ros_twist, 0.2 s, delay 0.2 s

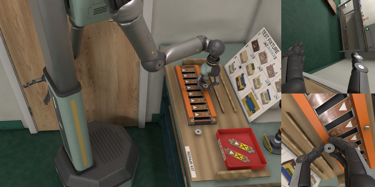R 506 -332 852, -1 -1 -100, -62 79 0, 23, tips 0 -18 145, 23 8 144, 0 22 147, -23 9 144. L -218 254 655, -87 -17 -47, -50 39 77, 126, tips 0 76 145, 23 -74 147, 0 -74 147, -23 -74 147. Base. Camera -353 -1021 1845, 39 58 -71, 85 -53 3

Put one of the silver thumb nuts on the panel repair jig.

right_twist: {linear: {x: -0.004, y: 0.004, z: -0.002}, angular: {x: 0.00, y: 0.01, z: 0.26}}
right_gripper: {position: 0.024}
right_thumb: {thumb_x: 0.000, thumb_y: 0.000, thumb_z: 0.000}
right_index: {index_x: 0.000, index_y: 0.007, index_z: 0.000}
right_middle: {middle_x: 0.000, middle_y: 0.005, middle_z: -0.003}
right_ring: {ring_x: 0.000, ring_y: 0.006, ring_z: 0.000}
left_twist: {linear: {x: 0.000, y: -0.002, z: 0.001}, angular: {x: 0.00, y: 0.00, z: 0.00}}
left_gripper: {position: 0.126}
left_thumb: {thumb_x: 0.000, thumb_y: 0.000, thumb_z: 0.000}
left_index: {index_x: 0.000, index_y: 0.000, index_z: 0.000}
left_middle: {middle_x: 0.000, middle_y: 0.000, middle_z: 0.000}
left_ring: {ring_x: 0.000, ring_y: 0.000, ring_z: 0.000}
cmd_vel: {linear: {x: 0.000, y: 0.000}, angular: {z: 0.00}}
